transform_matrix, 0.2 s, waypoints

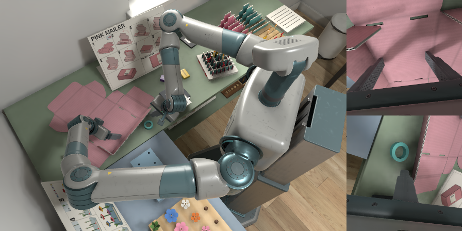R 480 -25 33, 49 -8 -87, 86 -15 49, 0. L 638 138 19, -7 -42 -90, 99 -17 0, 108. Base. Camera 162 520 1185, 17 -44 -88, -91 -41 3
right matrix: 0.168 0.858 0.485 0.480 0.986 -0.146 -0.082 -0.025 0.001 0.492 -0.871 0.033; gripper: 0.000
left matrix: 0.153 0.986 -0.072 0.638 0.890 -0.169 -0.424 0.138 -0.430 0.000 -0.903 0.019; gripper: 0.108
base: 0.000 0.000 0.000

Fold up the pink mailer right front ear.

right matrix: 0.168 0.859 0.485 0.486 0.986 -0.146 -0.082 -0.026 0.000 0.491 -0.871 0.026
left matrix: 0.154 0.985 -0.075 0.636 0.891 -0.171 -0.420 0.139 -0.426 -0.002 -0.905 0.008
